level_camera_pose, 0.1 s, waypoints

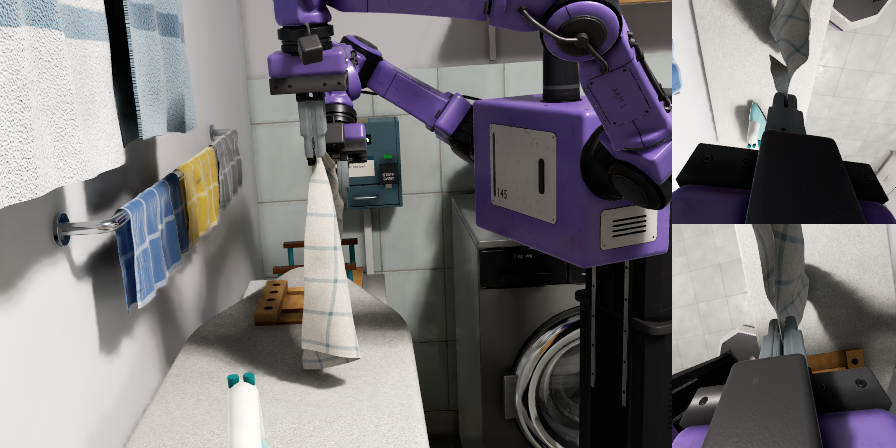R -13 245 1179, -3 84 -54, -100 0 6, 6. L -36 134 1001, 1 100 8, 99 0 -11, 2. Base. Camera 612, -2 23 97, 100 7 0
R497561545497584446400500506006 L491533500501600508599500489002 B500500500

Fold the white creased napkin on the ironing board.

R498557548498591459400500506005 L493535499501600508600500490000 B500500501
